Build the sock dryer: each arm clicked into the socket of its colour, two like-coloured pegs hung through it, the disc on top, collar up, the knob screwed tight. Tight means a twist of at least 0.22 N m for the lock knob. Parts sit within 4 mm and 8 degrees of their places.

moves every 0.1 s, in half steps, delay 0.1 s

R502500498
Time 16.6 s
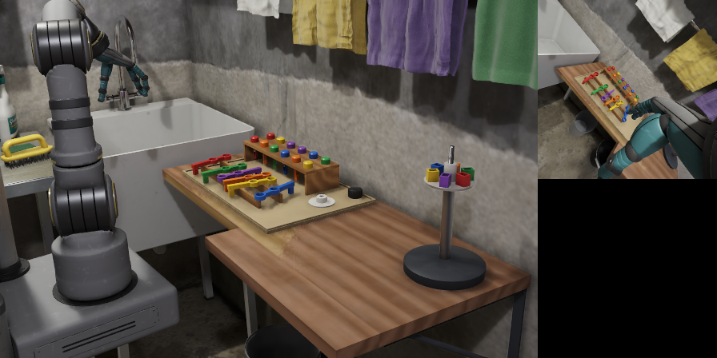C520 R414578604500600500583500556081t513490603i518589604m503590605e414538511

R520502499502502502500t500506501i500494501m500494500
R549508497505506505500t500511501i500489501m500488500
R586516493509510507500t500512501i500488501m500488500
R612522491513512508500t500512500i500489500m500488500
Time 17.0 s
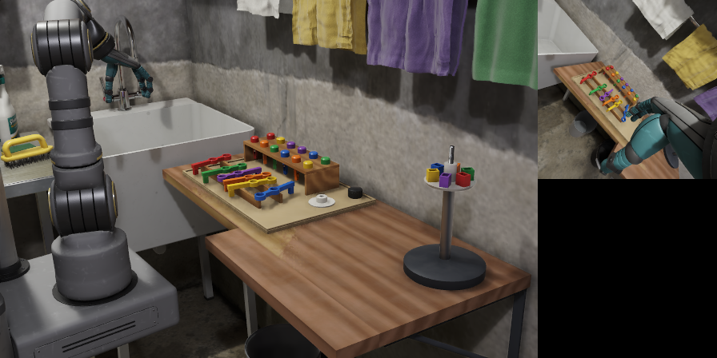C520 R419579604499600502584500555070t513498605i518580606m503581605e415538510

R629526487517514508500t500511500i500489500m500488500
R635528484519514509500t500507500i500495500m500493500
R636530480519516509500t501514499i500493499m500495499
R634532476519516509500t500501500i500498500m500498500
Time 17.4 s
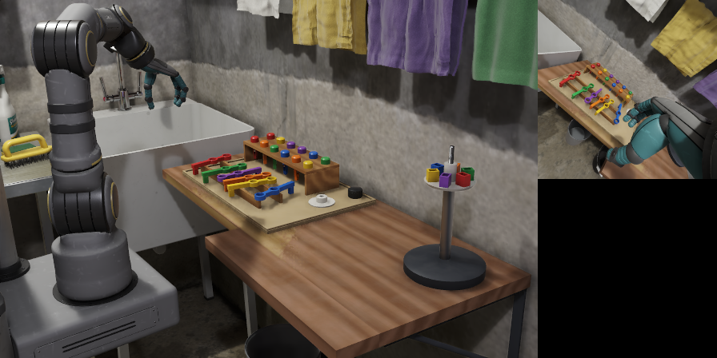C520 R441584602494599512588500548047t513509605i518569606m503569605e417537504

R633534470519516509500t500506500i500496500m500497500
R632536463519516509500t501521495i500485497m500490498
R631538459519516509500t500499500i500499500m500499500
R627540455519516507500
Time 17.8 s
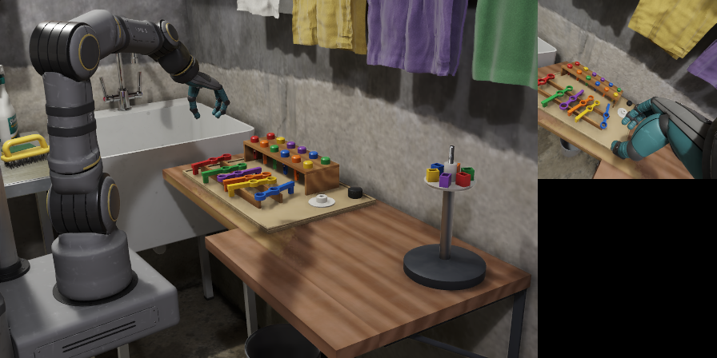C520 R464590597490597524592500539023t513524603i518558604m504562604e419537500

R624542450519516507500m500504501
R622542446519516507500
R619544439520516505500
R616544435520516505500
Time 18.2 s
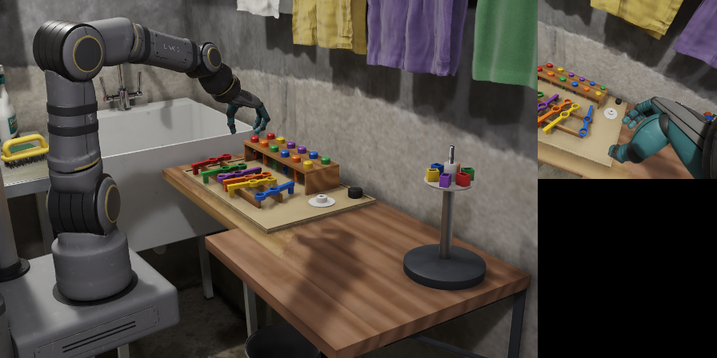C520 R486597589488592536595501530040t513513605i518565605m503566605e420537501

R610544432520516505500
R602542433518516504500
R596542434518516502500
R596542428518516500500
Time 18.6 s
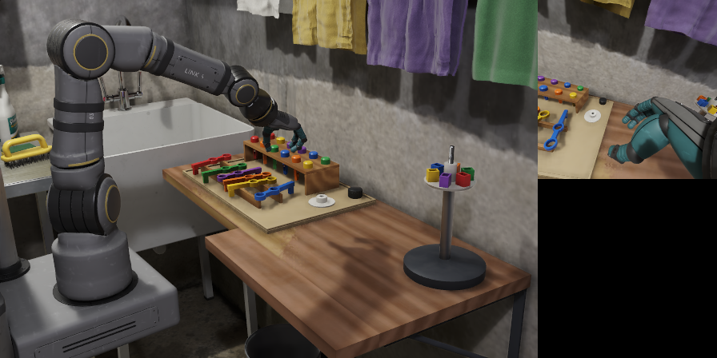C520 R505605578489587548598501521040t513513605i518565605m503566605e423538506

R601544423520516501500
R606546419520514501500
R605548421522514501500e574536568
R603548421522516499500e585544558
